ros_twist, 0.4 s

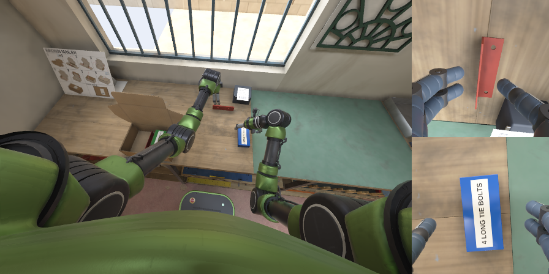R 533 -177 104, 33 0 -95, 2 -100 0, 106, tips 0 -62 145, 12 61 147, -12 61 147. L 741 11 99, -1 -18 -98, 100 1 -1, 39, tips 0 29 146, 12 -27 147, -12 -27 147. Base. Camera 98 7 781, 46 6 -88, 12 -99 0

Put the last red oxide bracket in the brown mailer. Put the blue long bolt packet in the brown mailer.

right_twist: {linear: {x: -0.024, y: -0.001, z: -0.139}, angular: {x: 0.00, y: 0.00, z: 0.00}}
right_gripper: {position: 0.093}
right_thumb: {thumb_x: 0.000, thumb_y: 0.020, thumb_z: 0.000}
right_index: {index_x: 0.000, index_y: -0.017, index_z: 0.000}
right_middle: {middle_x: 0.000, middle_y: -0.017, middle_z: 0.000}
left_twist: {linear: {x: -0.002, y: -0.093, z: -0.101}, angular: {x: 0.00, y: 0.00, z: 0.00}}
left_gripper: {position: 0.026}
left_thumb: {thumb_x: 0.000, thumb_y: -0.019, thumb_z: 0.000}
left_index: {index_x: 0.000, index_y: 0.015, index_z: 0.000}
left_middle: {middle_x: 0.000, middle_y: 0.017, middle_z: 0.000}
cmd_vel: {linear: {x: 0.000, y: 0.000}, angular: {z: 0.000}}
